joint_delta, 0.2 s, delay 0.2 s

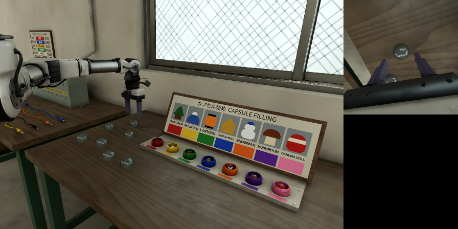R joints -55 89 91 66 -90 -88 -12, 835 246 67, 1 0 -100, 2 -100 0, 62. Torso joints 647. Base. Camera 137 -526 416, 75 58 -33, 62 -79 2

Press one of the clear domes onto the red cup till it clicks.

R502470510497523522499500 B500500500
